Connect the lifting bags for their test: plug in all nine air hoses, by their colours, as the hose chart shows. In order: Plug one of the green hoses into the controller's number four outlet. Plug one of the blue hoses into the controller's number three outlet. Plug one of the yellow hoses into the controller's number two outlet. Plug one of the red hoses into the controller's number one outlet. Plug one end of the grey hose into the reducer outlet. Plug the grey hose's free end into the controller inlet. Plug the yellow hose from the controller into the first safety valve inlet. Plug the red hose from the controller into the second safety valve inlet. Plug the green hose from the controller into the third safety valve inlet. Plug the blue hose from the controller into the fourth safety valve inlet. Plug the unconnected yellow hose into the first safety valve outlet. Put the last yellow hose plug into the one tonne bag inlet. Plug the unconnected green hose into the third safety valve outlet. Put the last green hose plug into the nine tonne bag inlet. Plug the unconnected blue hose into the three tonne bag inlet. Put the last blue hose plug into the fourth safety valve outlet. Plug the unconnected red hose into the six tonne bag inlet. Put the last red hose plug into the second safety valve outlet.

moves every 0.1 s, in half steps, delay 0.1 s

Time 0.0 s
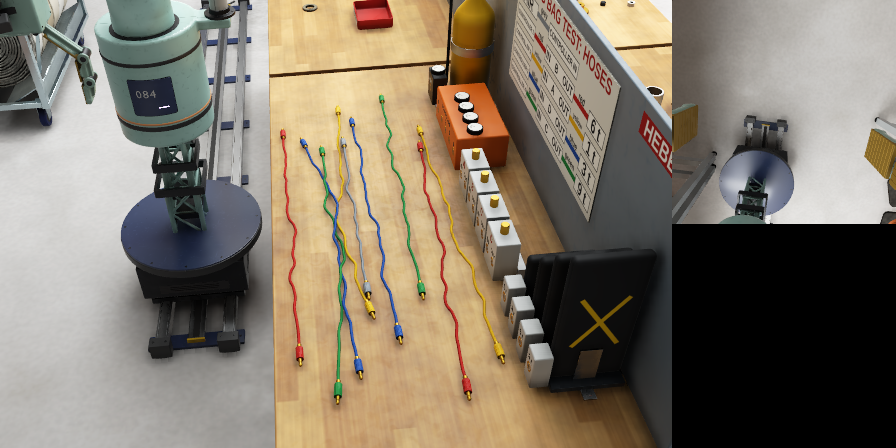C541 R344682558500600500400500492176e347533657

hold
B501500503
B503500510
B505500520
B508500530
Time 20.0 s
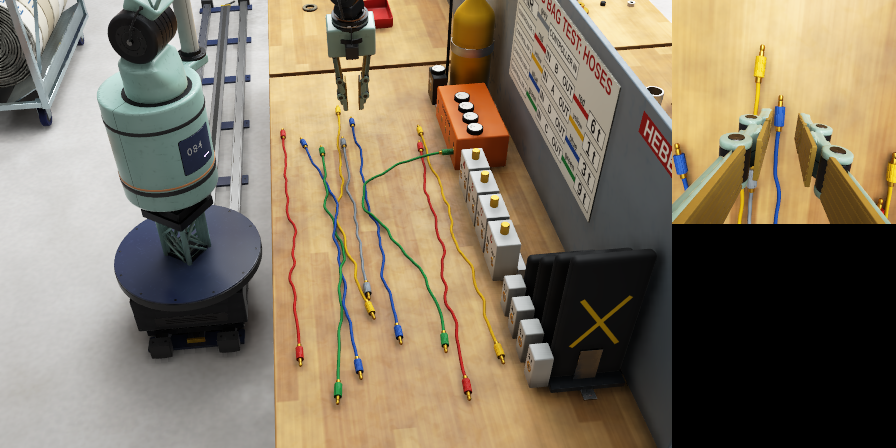C541 R495754674500599513600499506029e437568678

R498502501
hold
hold
hold
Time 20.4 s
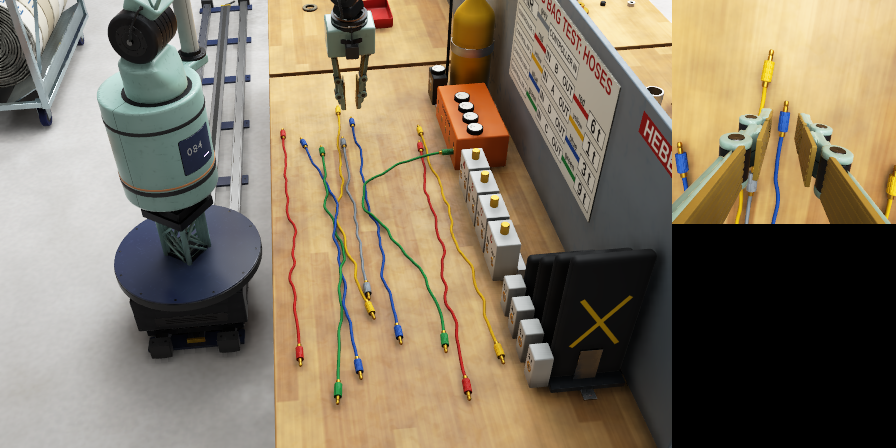C541 R493754675498599514599500510029e437569678

R500518494
R501536489
R503546489
R500542492
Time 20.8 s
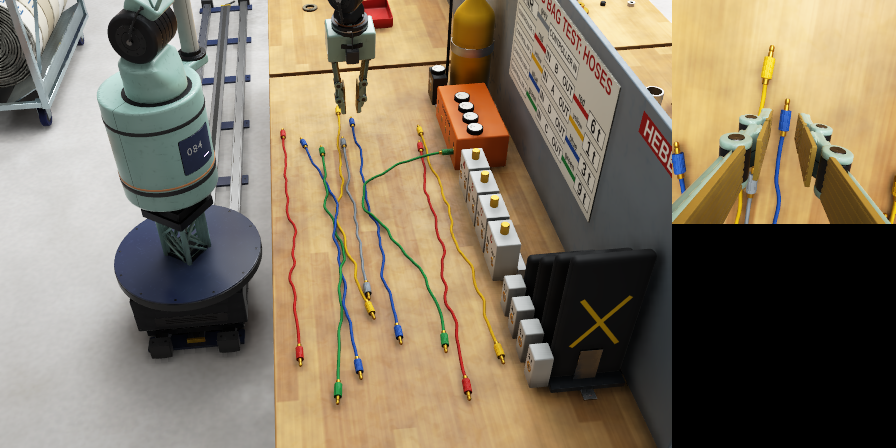C541 R493759674498599514599501510029e441571676

R501536496
R499530498
R498520501
R500512500
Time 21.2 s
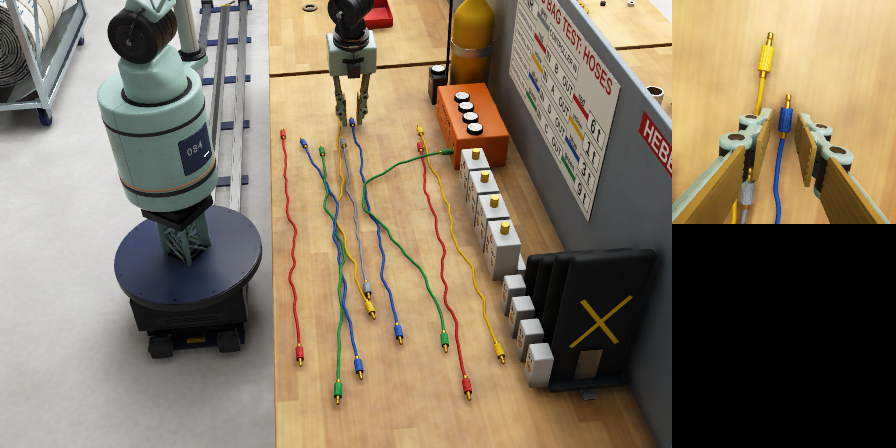C541 R493767673498599514599501510029e448576673

hold
hold
hold
R500500500500500500472
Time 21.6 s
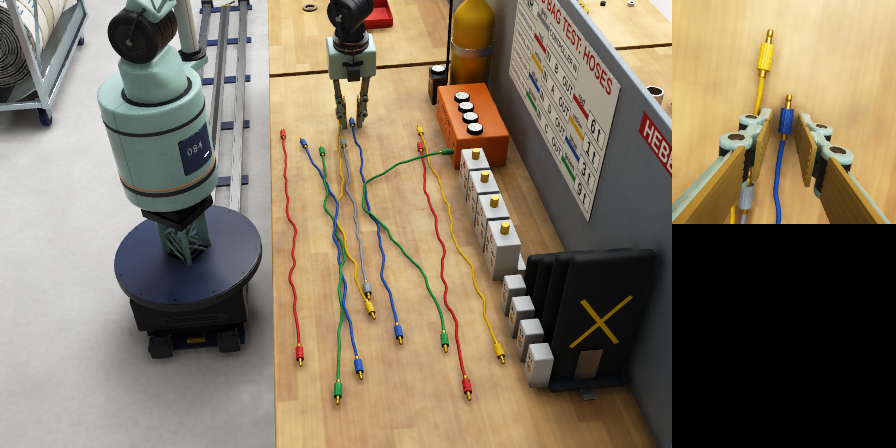C541 R493768673498599514599501510029e449577673

hold
hold
hold
hold
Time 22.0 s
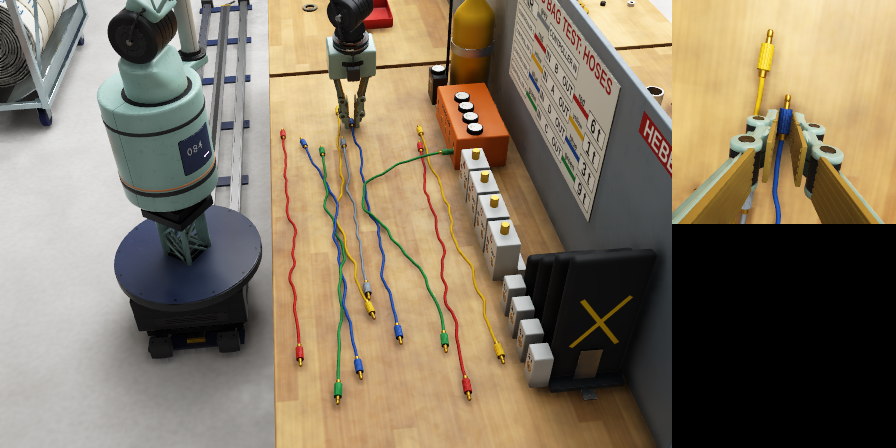C541 R493768673498599514599501510014e449577673

hold
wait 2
R500478500500504500500
R501456498499508498500
R506446494499518498500
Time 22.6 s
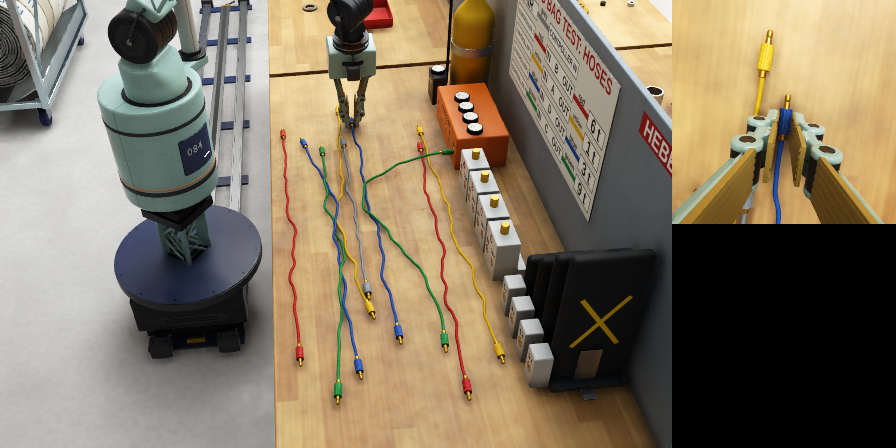C541 R494767673498599514600501509013e447576673

R515452487500526500500
R526460475501532502500
R534470467501536502500
R541482462501538502500
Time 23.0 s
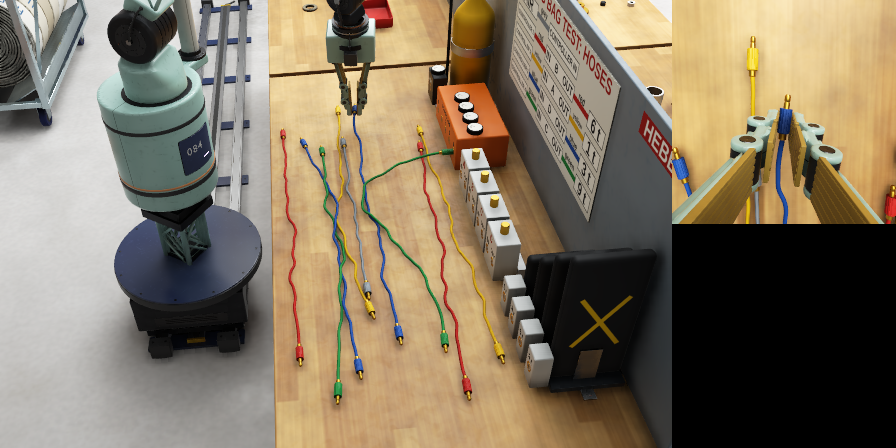C541 R497756670502599514600500491014e439570674

R540492461500538500500
R542498458498538499500
R542500460497538497500
R543502462498538499500
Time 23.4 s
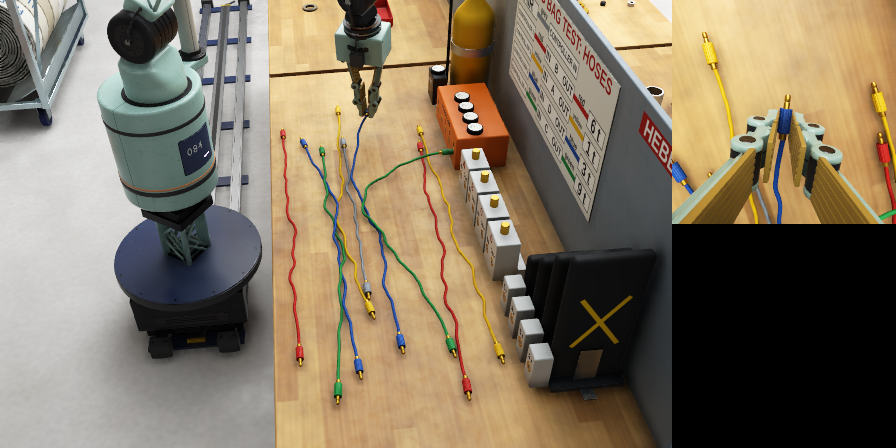C541 R505753661504599514593502462014e440571670

R542502460498538499500
R542502458499538498500
R542502460499538496500
R542502460497538497500
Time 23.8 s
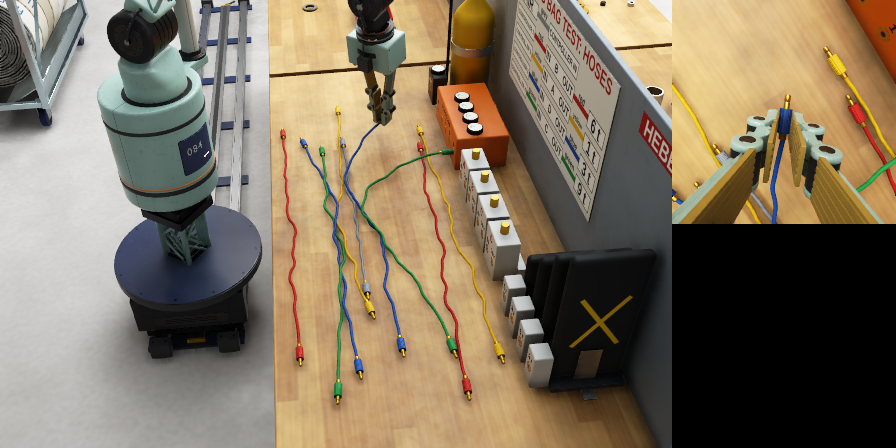C541 R514754652507599512578502437014e443574666

R543502462498538499500
R545504461498538499500
R546508465498536499500
R548510471497536497500
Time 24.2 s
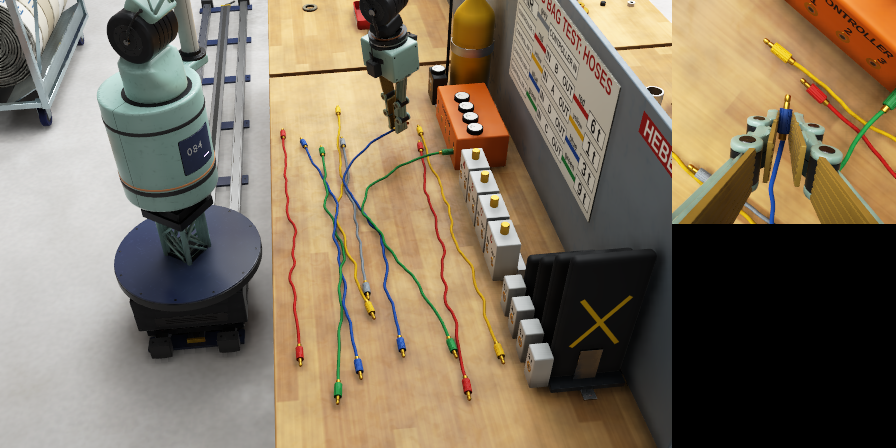C541 R524754643510599509556502417014e447578662

R551510474497538497500
R551514482498538499500
R551518489498536499500
R544518495497532497500
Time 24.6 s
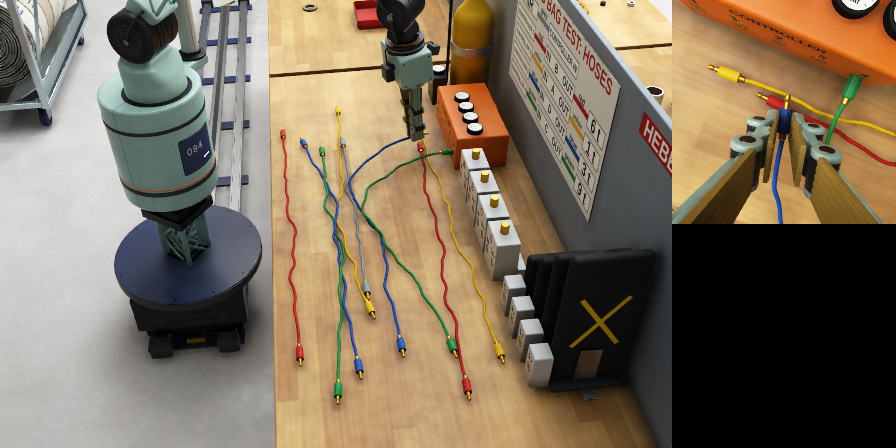C541 R535757637512599505530501405014e453583661

R535516500499526496500
R522510504499518496500
R511506503499510498500
R504502501499506498500
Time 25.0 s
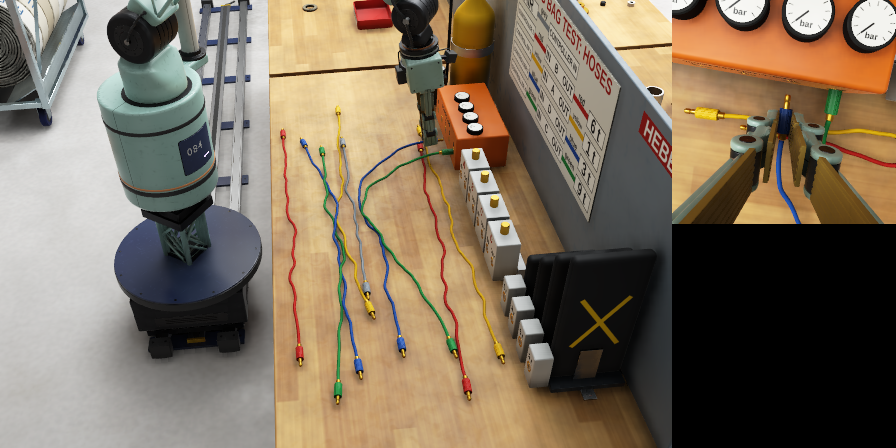C541 R543760637513599502510500401014e459587661

hold
hold
R509500501
R517500501
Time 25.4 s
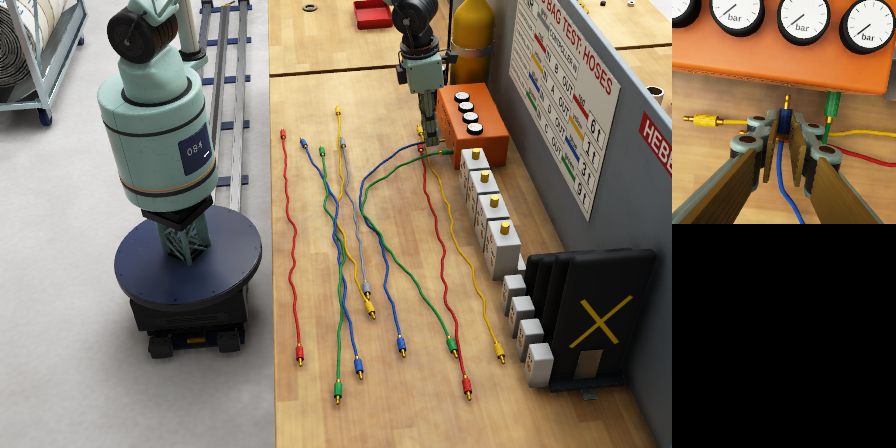C541 R543760637514599501508500400014e459587662

R521500502
R520500502
R520500502
R526502503
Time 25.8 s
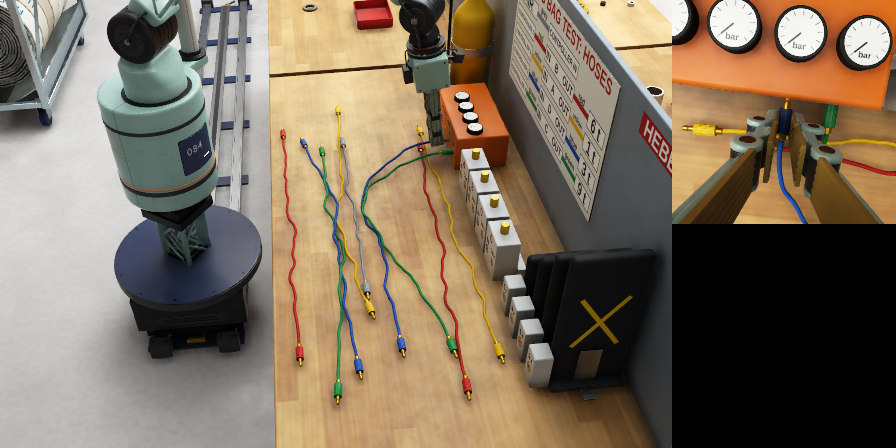C541 R547760637513599501508500400014e461589662

R526502503
R526502503
hold
hold
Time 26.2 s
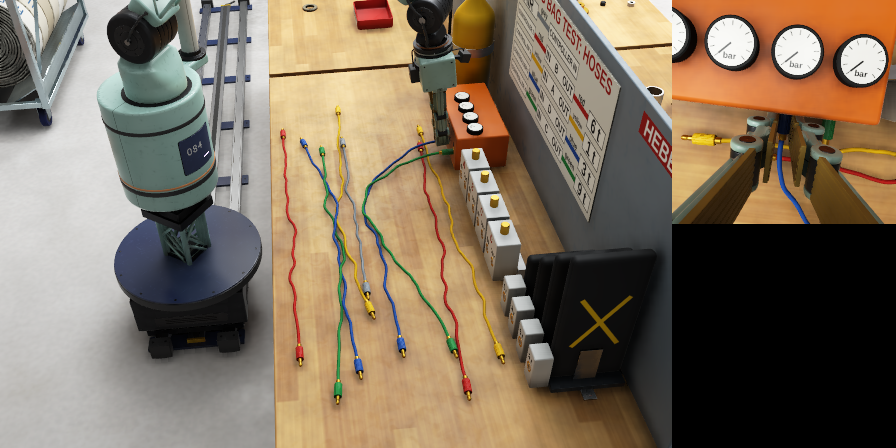C541 R550760637512599501508500400014e463590662

R509502501
R502502501
R498502501
R498500501
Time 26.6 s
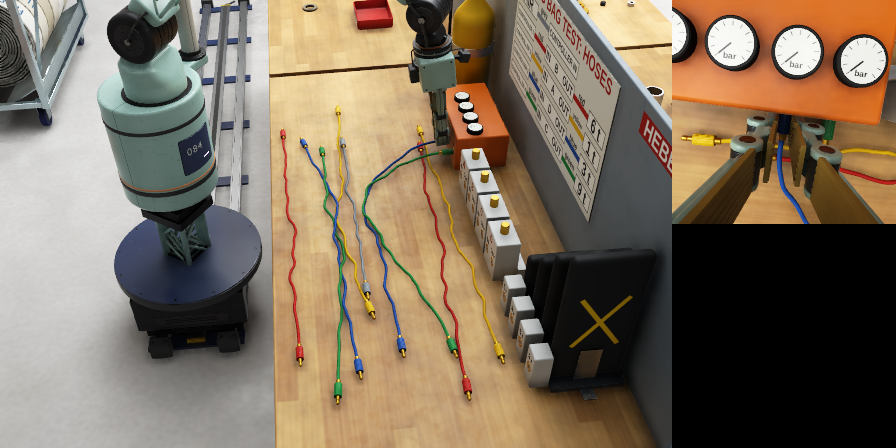C541 R550760637513599501508500400013e463590662

hold
R499500502
hold
hold
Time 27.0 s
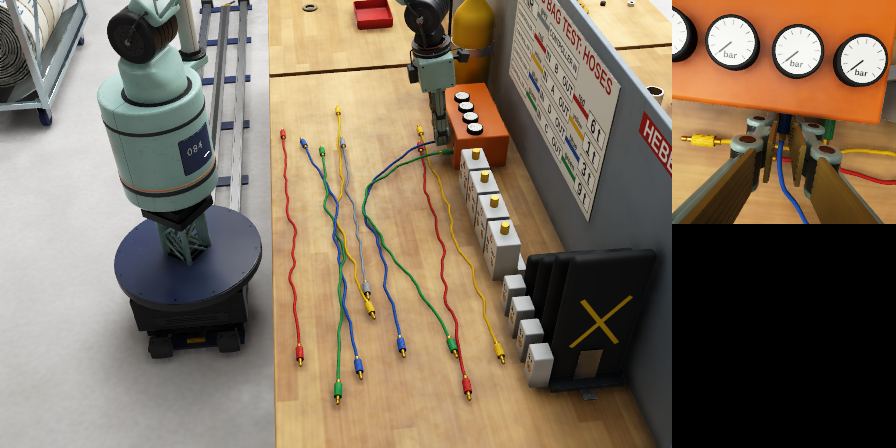C541 R550760637514599501508500400013e462590662

R496500501500498500514
hold
hold
R499500502501500502500
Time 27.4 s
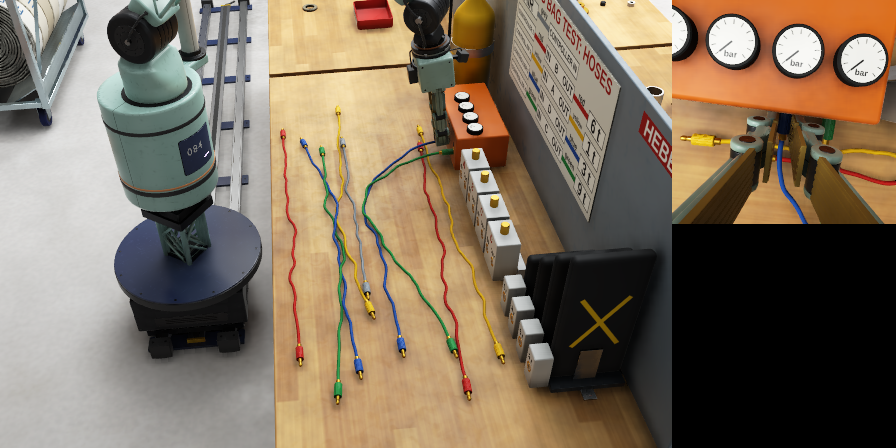C541 R550760637514599501508500400018e462589662

R500500500
hold
R496496499
R494486500
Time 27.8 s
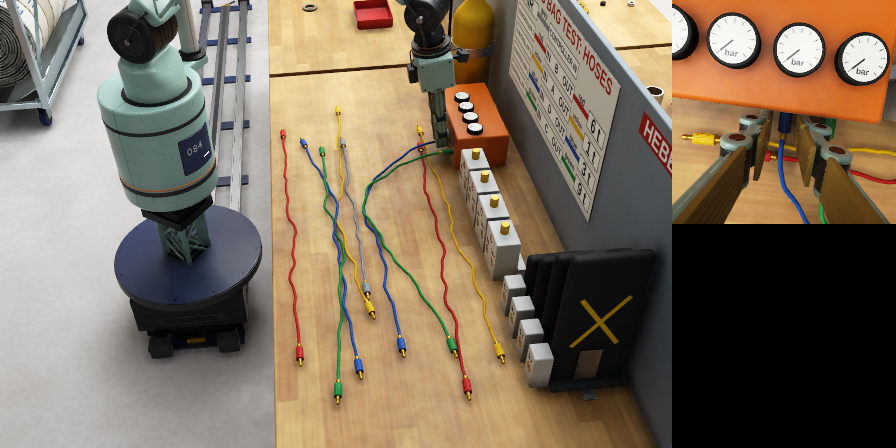C541 R549760637514599501508500400028e462590662

R492478500500494500500
R489476499500482500500
R490478501500472500500
R489478503500464500500
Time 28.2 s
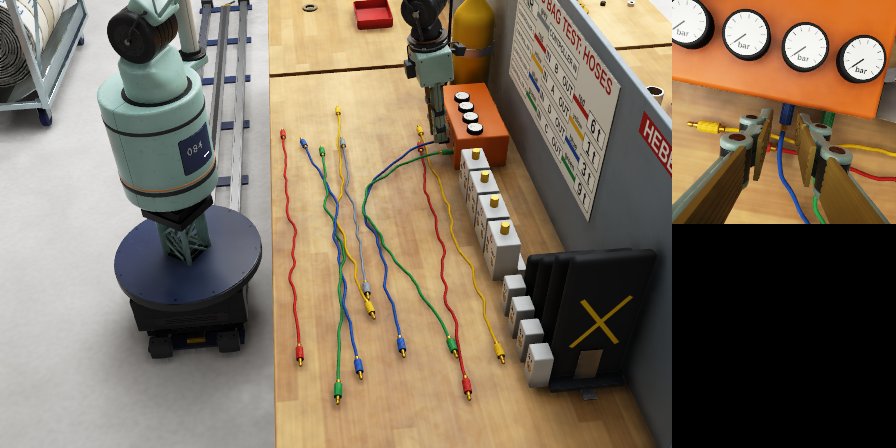C541 R547756637514599502517500401028e459587662

R490482507500462500500
R489484512501462502500
R489486518501462502500
R489490520502462501500
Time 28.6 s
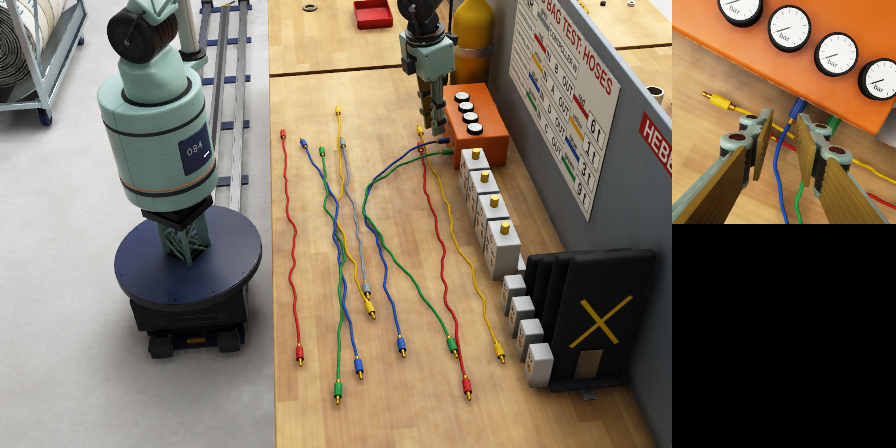C541 R545752640513599506545499410028e456584663

R489494520502462501500
R492498521500462500500
R491500524500462500500
R492502523501462502500
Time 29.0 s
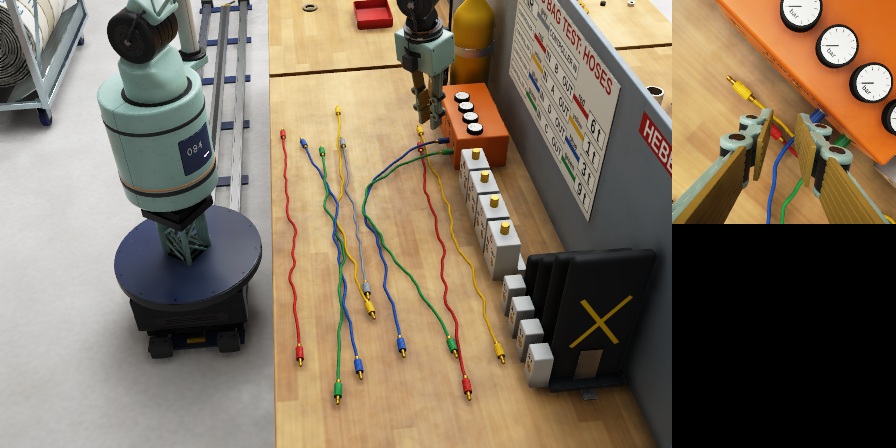C541 R543750645510599509571499430028e455583664

R494504523502462501500
R495504525502462501500
R492504523500462500500
R495506525500462500500
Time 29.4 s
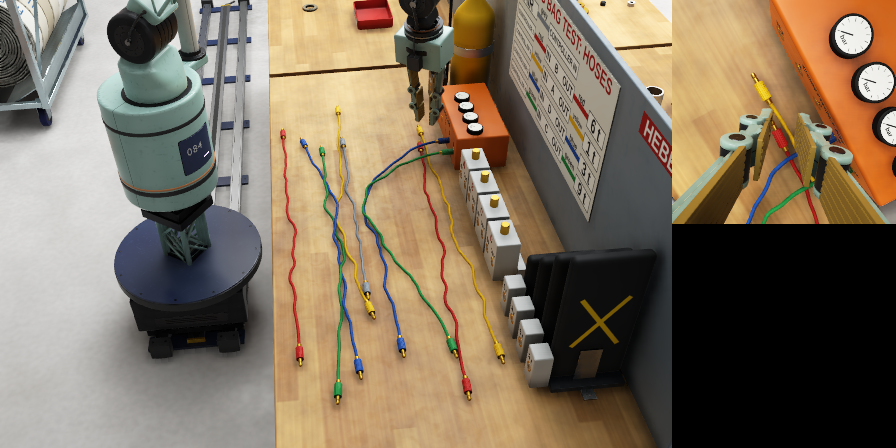C541 R541751649507599512587500451028e456584665

R494506523501462502500
R494506523501464502500
R492506523502462499500
R494506523502462499500
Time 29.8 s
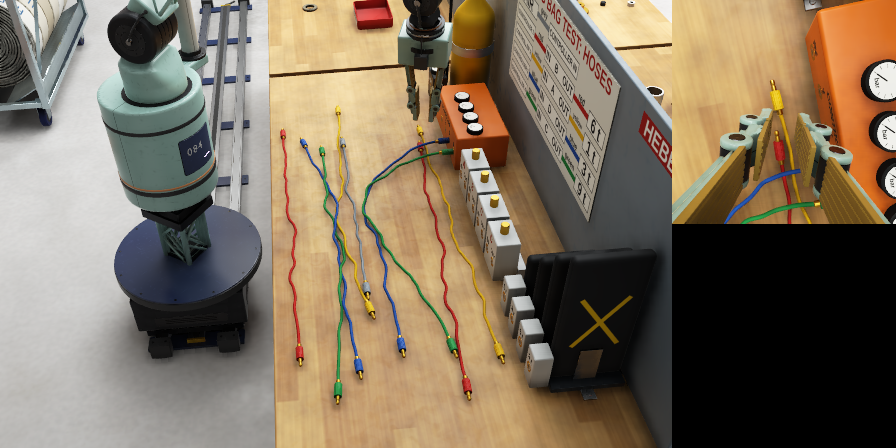C541 R540752655503599513597500478028e458585667

R496508522501464502500
R495508525501466502500
R494506521500474500500
R496504514500484500500
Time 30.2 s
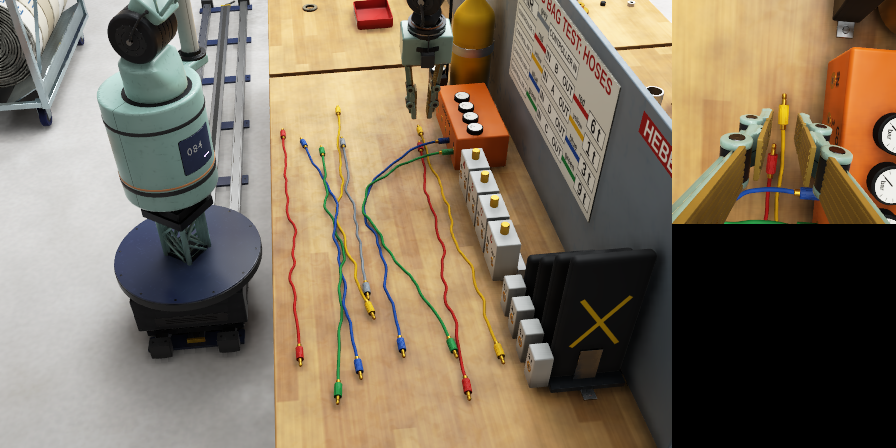C541 R539754660499599514600500505028e460586669

R499502509502492499500
R499502504502496499500
hold
hold
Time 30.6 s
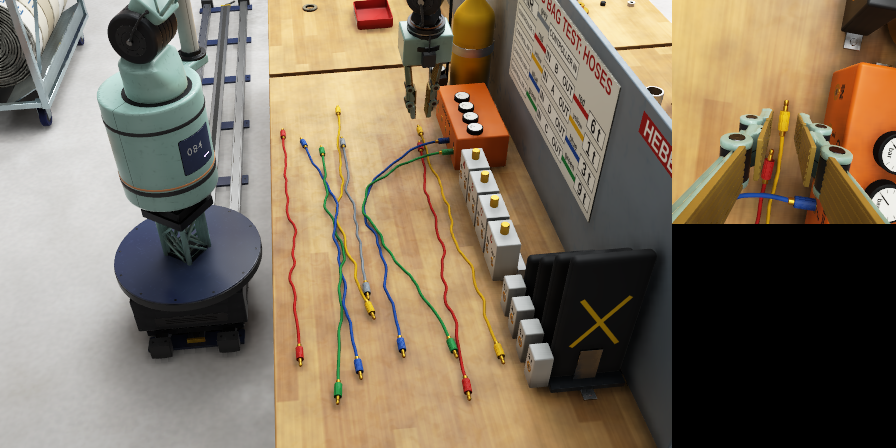C541 R539755661499599514599500511028e461586670

hold
R501518496
R501536491
R503546489
R500542494
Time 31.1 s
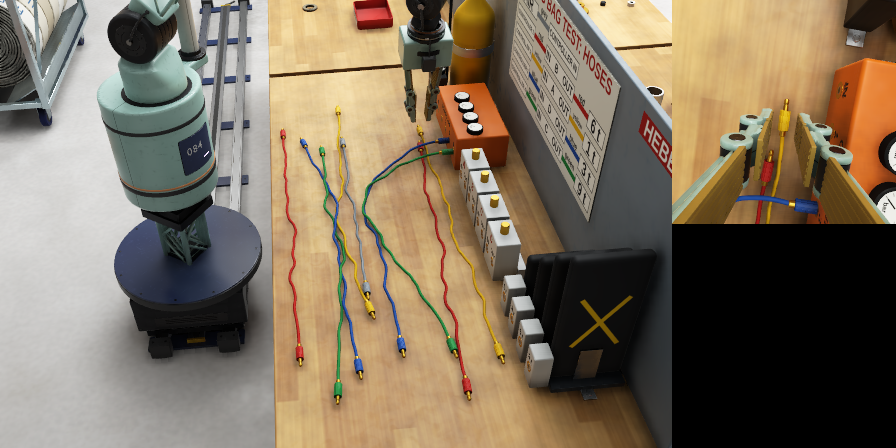C541 R539759660498599514599500511028e463588669

R501536496
R499532498
R500520500
R500510500
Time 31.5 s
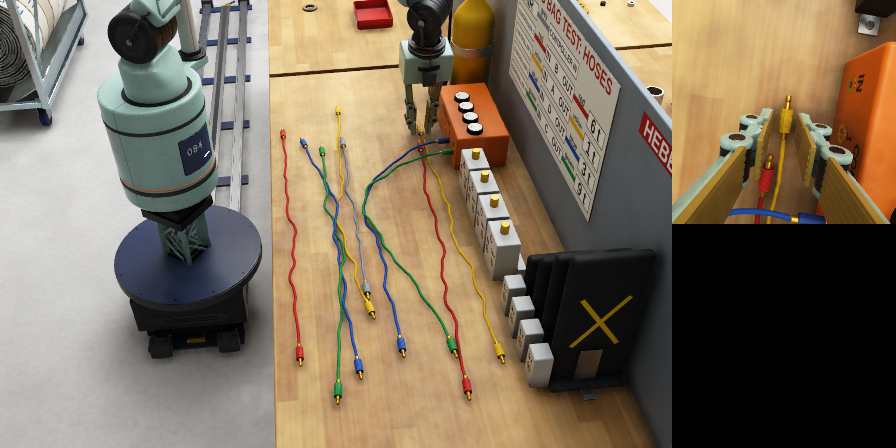C541 R539767659498599514599500511028e467593667

R500504500
hold
hold
R500500500500498500473
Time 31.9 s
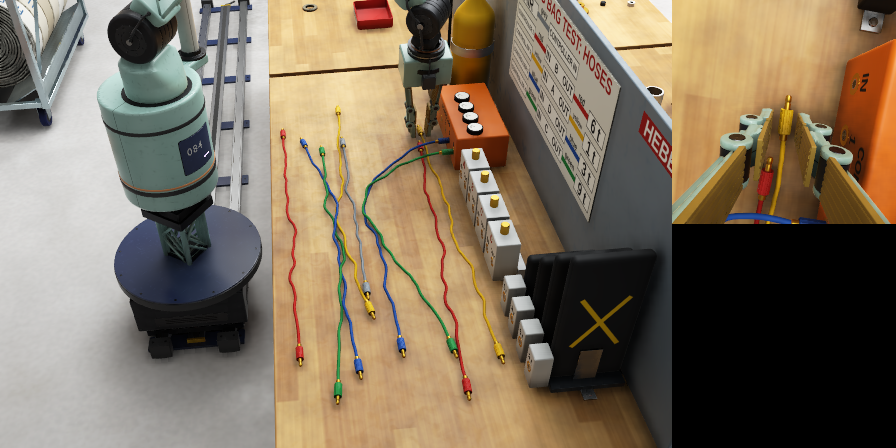C541 R539768659499599514599500511028e468593667

R500500500
hold
hold
hold
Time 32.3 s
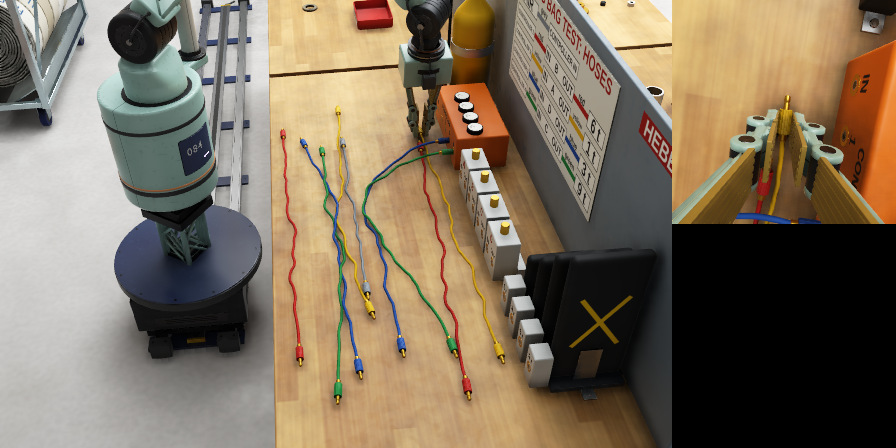C541 R539768659498599514599500512014e468593667

hold
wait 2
R498490501500504500500
R496478499500510500500
R494472500500518500500
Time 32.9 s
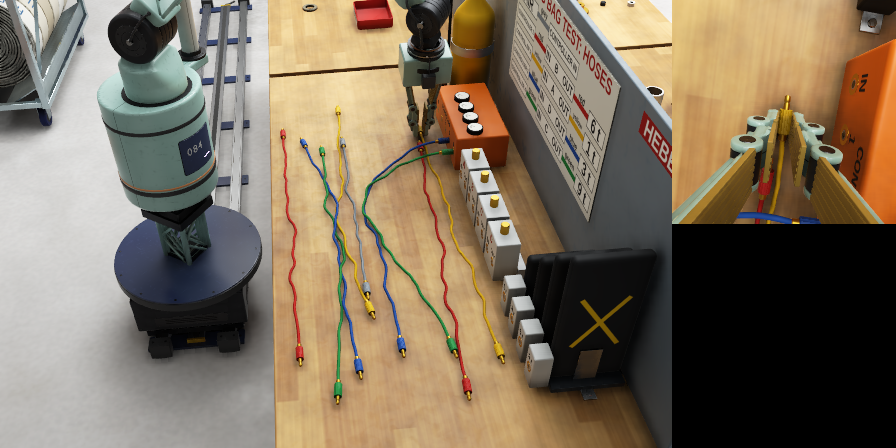C541 R539767659499599514600500509014e468593667

R496474499500526500500
R496476499501534502500
R495476497501536502500
R494476495501536502500
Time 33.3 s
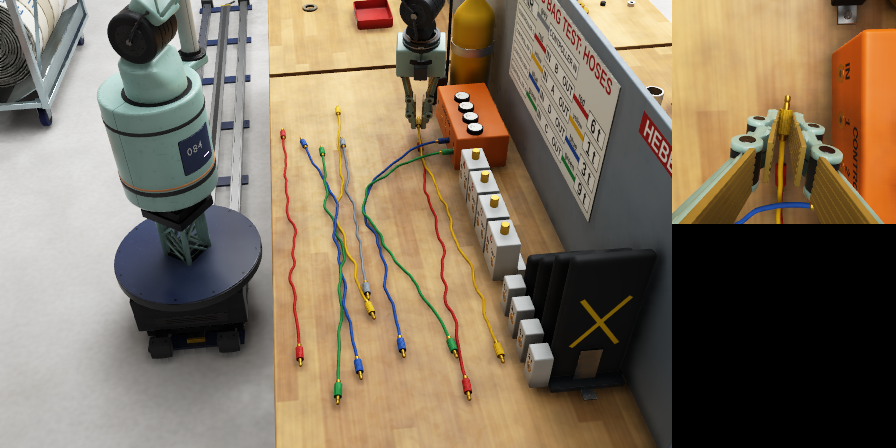C541 R537761659502599514599500487014e463588668

R493476496500538500500
R492478494500538500500
R491478490500538500500
R490480486498538501500
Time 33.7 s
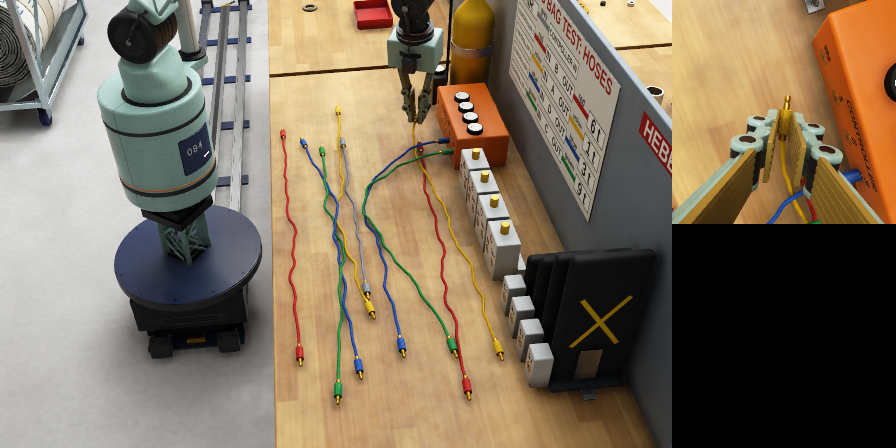C541 R536756658506599513591500460014e458584669

R489486485499538502500
R488492483499536502500
R489498478500536500500
R491504478500538500500
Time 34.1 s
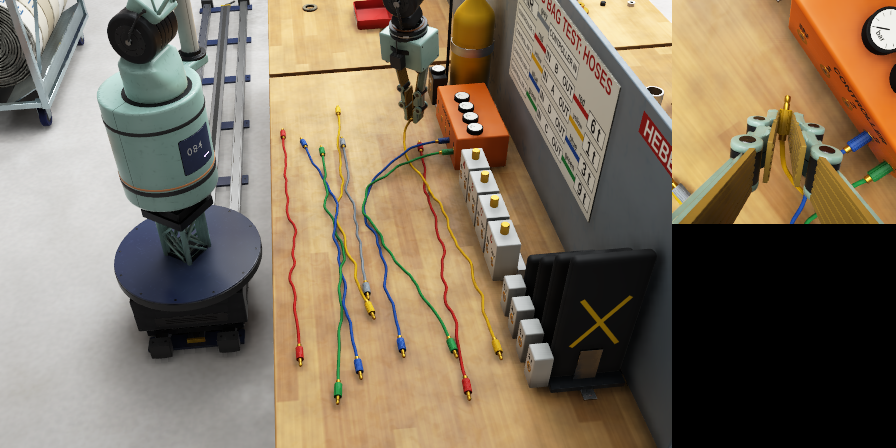C541 R533754654508599511576500435014e453581668

R495508478498538501500
R505512482498538501500
R514512485498538501500
R519512492498538501500
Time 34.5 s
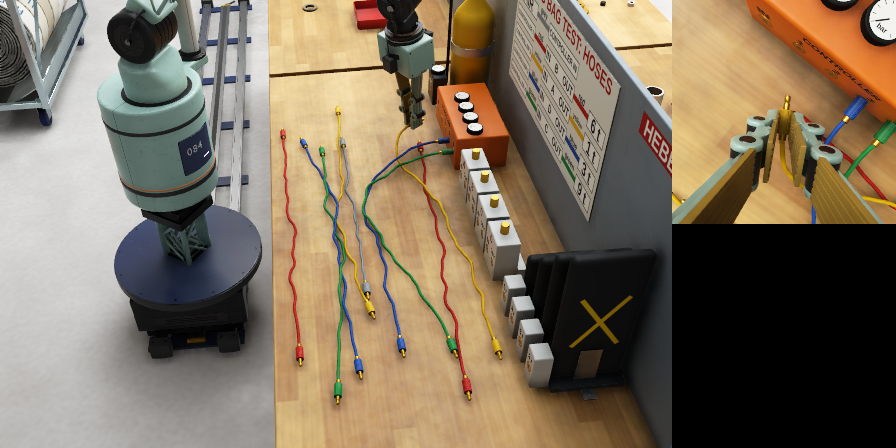C541 R533756650511599508554501416014e452580667

R522512497498538499500
R523512499498538499500
R521512502499536498500
R521510502499532498500
